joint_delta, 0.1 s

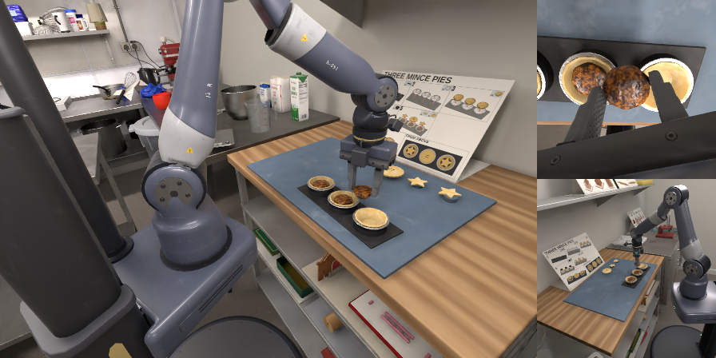R joints 42 30 96 0 54 -35, 364 -276 90, 0 0 -100, -13 -99 0, 48. Torso joints 517. Base. Camera -183 -424 437, 68 54 -49, 58 -81 -9

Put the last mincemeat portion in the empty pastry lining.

R553498504496498449499
